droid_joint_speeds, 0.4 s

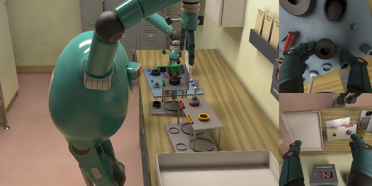R joints 4 139 33 86 139 -107 -67, 342 -351 450, 0 0 -100, 0 100 0, 126, tips 0 -75 146, 12 74 147, -12 74 147. L joints 104 92 -124 91 -70 55 65, 421 512 27, 1 0 -100, 55 83 0, 56, tips 0 37 145, 12 -36 147, -12 -36 147. Torso joints 471. Base. Camera 128 -1537 868, 3 90 -43, 100 -4 0

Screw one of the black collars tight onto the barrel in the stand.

[0.00, 0.00, 0.00, 0.00, 0.00, 0.00, 0.00, 0.00, 0.000, 0.000, 0.000, 0.000, 0.000, 0.000, 0.000, 0.000, 0.000, 0.00, 0.00, 0.00, 0.00, 0.00, -0.01, 0.00, 0.73, 0.000, -0.010, 0.000, 0.000, 0.014, 0.000, 0.000, 0.009, 0.000, 0.000, 0.000, 0.000, 0.000]
